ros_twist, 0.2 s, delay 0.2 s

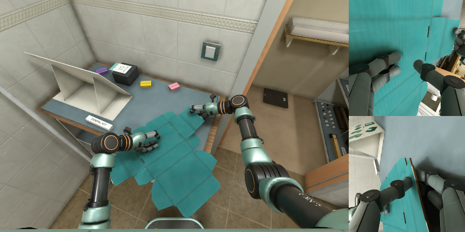R 620 -80 54, 23 86 -46, 17 -50 -85, 0, tips 0 1 140, 12 15 145, -12 16 144. L 464 78 43, 42 -62 -66, 36 -56 75, 20, tips 0 19 146, 12 -18 147, -12 -17 147. Base. Head 0 52. Camera 124 -2 657, 62 0 -79, 0 -100 0

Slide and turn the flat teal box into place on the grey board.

right_twist: {linear: {x: 0.003, y: -0.004, z: -0.003}, angular: {x: 0.01, y: 0.01, z: -0.02}}
right_gripper: {position: 0.000}
right_thumb: {thumb_x: 0.000, thumb_y: 0.000, thumb_z: 0.000}
right_index: {index_x: 0.000, index_y: 0.000, index_z: 0.000}
right_middle: {middle_x: 0.000, middle_y: 0.000, middle_z: 0.000}
left_twist: {linear: {x: 0.001, y: -0.003, z: 0.118}, angular: {x: 0.01, y: 0.00, z: -0.01}}
left_gripper: {position: 0.042}
left_thumb: {thumb_x: 0.000, thumb_y: 0.000, thumb_z: 0.000}
left_index: {index_x: 0.000, index_y: 0.000, index_z: 0.000}
left_middle: {middle_x: 0.000, middle_y: 0.000, middle_z: 0.000}
cmd_vel: {linear: {x: 0.000, y: 0.000}, angular: {z: 0.00}}
head: {pan: 0.00, tilt: 0.00}
